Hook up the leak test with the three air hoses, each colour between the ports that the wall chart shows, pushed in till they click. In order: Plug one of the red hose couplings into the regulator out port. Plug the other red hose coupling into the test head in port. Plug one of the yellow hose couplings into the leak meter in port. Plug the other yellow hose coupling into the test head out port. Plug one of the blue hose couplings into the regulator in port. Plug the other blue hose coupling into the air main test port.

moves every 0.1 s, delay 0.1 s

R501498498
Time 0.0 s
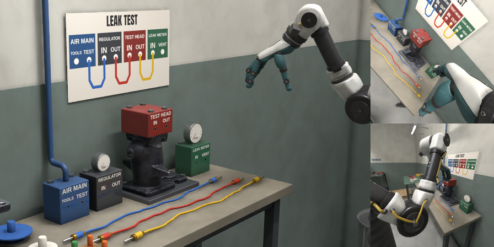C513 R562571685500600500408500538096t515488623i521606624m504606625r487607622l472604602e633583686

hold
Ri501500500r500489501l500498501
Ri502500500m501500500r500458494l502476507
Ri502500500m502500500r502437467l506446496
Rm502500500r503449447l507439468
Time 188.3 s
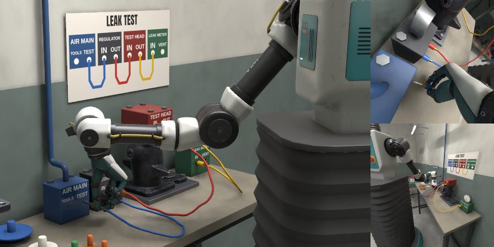C513 R449640621478594472570535562007t513535624i525556626m506557626r490543556l478542551e521583610

R500498500499501500500
R498498501499502499500
R497498502499503498500
R497498502499502498500
R497498503
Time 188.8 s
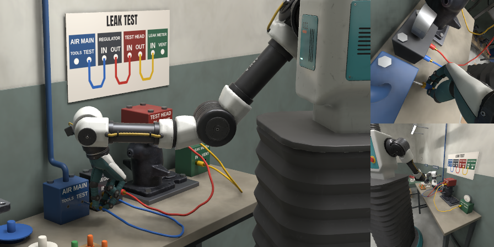C513 R447640622479594472573534559007t513535624i525556626m506557626r490543556l478542551e519581610

R497497503
R497498503
R497498503
R498498502
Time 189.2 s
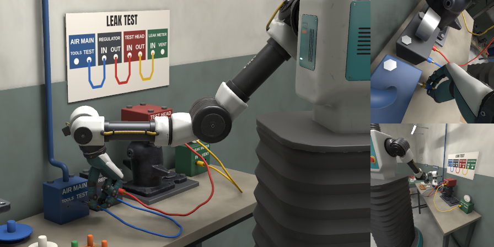C513 R446640623479594471573534559007t513535624i525556626m506557626r490543556l478542551e517579611

R499498501500501501500
R500498500
hold
hold
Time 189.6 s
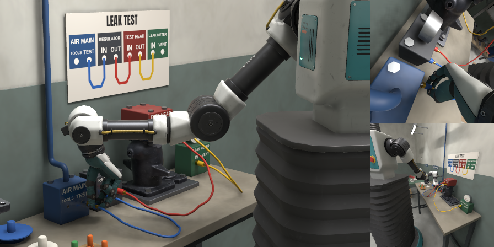C513 R445640624478593472574535558007t513535624i525556626m506557626r490543556l478542551e516579611

R498497502
R495497504
R493496505
R494496505
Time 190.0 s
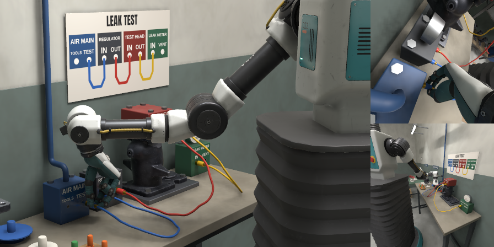C513 R444640625479593471574535558007t513535624i525557626m506557626r490543556l478542551e514577612

R493495507
R492495508
R492495508
R491495509
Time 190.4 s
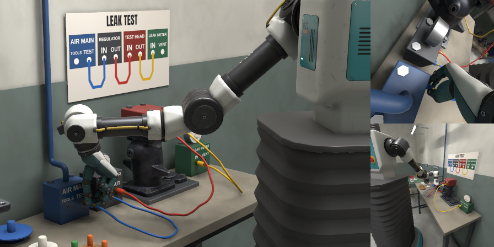C513 R442640626479593471574534558007t511535624i525557626m505557626r490543556l478542551e512575612

R490495509
R488494509
R487493510i493473486m499474484
R485492511
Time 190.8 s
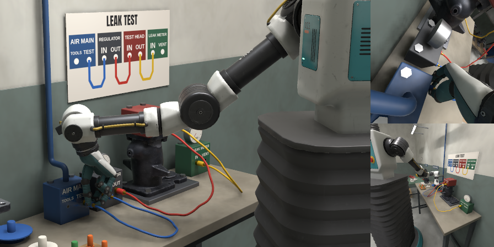C513 R441640627480593471574534558006t509536624i525557626m505558626r490543556l478542551e509571612

R486493511
R488493510
R489493510
R490493509
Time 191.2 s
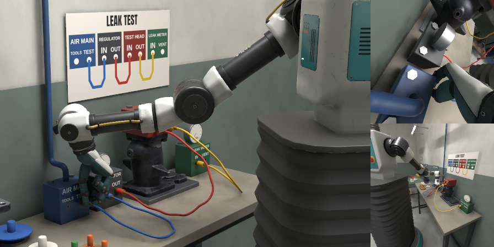C513 R439640628481593470574534558007t509537624i524557626m505558626r490543556l478542551e506568613

R494495505
R500497500
R503498498
R505499497
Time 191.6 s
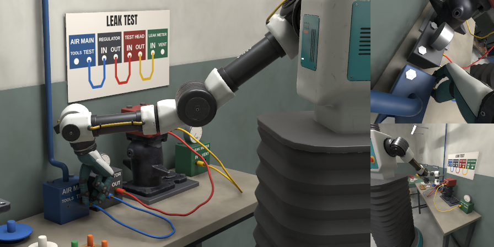C513 R440640628479593471574535558007t510536624i524557626m506558626r490543556l478542551e509572613

R504499497
R504498497
R504498497500499500500
hold
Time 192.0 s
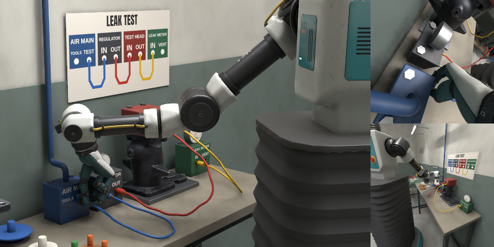C513 R440640628478593472574535558007t511536624i525557626m506558626r490543556l478542551e511574613

hold
R503499498t510543475i494476488m498477486r500499501l500500501
R502499498t506521490i497493495m499493494r500498503l500500503
Rt504492500i499513499m500512499r500497508l501498506
R502498498t504482500i500519499m500518499r500499505l501498507
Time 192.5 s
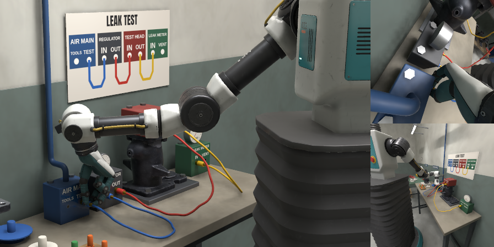C513 R440640628478593471573535558008t511536624i524558626m506559625r490542558l478542553e511573612

R503497499t504479501i501519500m500519500r500499503
R502495500i500510500m500510500r500500502l500499503
R503491498t500495500i499502500m500502500
R504487496t499500500r500500502
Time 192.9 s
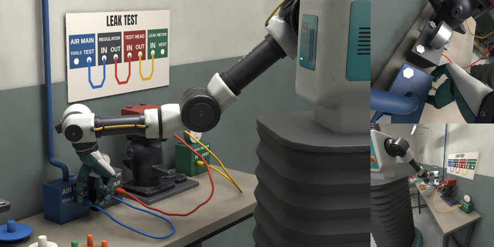C513 R440639628478593471573535558047t516516624i524577625m506578625r490540563l479539559e511574613

R507483493t499502500r500500502
R509479491
R505479489501500504500
R498479486501501510500
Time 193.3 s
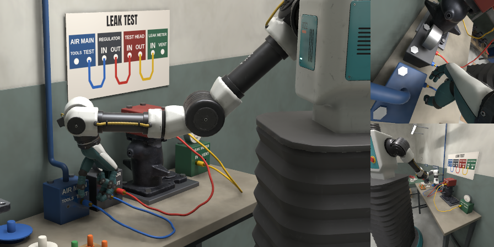C513 R443633625478593471573535558044t515517624i523576625m506576625r490540565l479539559e515578612

R493476479499502517500
R492471473495502522500
R499470471490502523500
R509471473484501522500
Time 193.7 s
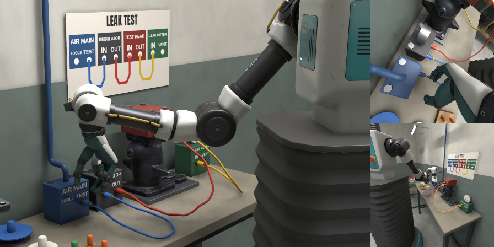C513 R439623617456584469564554555044t515517624i523576625m506576625r490540566l479539559e524585610

R524475478480499517500
R535478484479496512500
R540482489481494508500
R539485491485494505500
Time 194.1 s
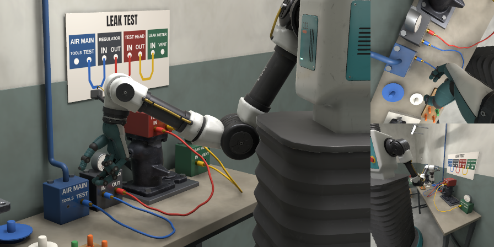C513 R448613608440562449549578539044t515517624i523576625m506576625r490540566l479539559e541594621

R531488492490495502500
R522491494494496501500
R511495496
R504498498498499500500
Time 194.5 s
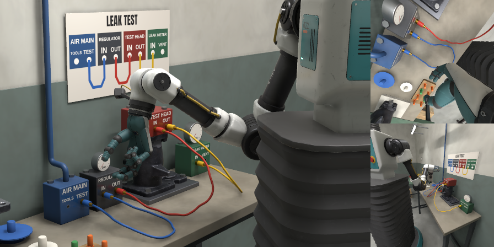C513 R460609605441553439544584531044t515517624i523576625m506576625r490540566l479539559e550595630

hold
hold
hold
hold
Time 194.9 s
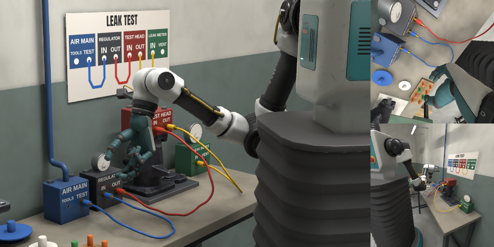C513 R460608605442552438544585530044t515517624i523576625m506576625r490540566l479539559e550594632

hold
R500499499
hold
hold
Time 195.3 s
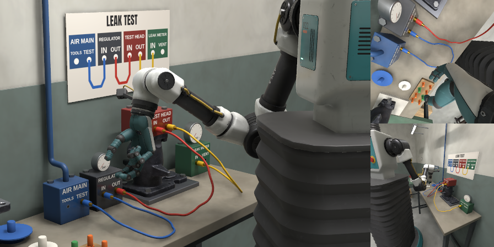C513 R460609605442552438544585530044t515517624i523576625m506576625r490540566l479539559e550594632

R500499499
hold
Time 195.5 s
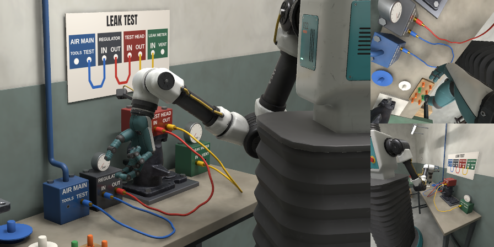C513 R460609605442552438544585530044t515517624i523576625m506576625r490540566l479539559e550594632

R500499499
done
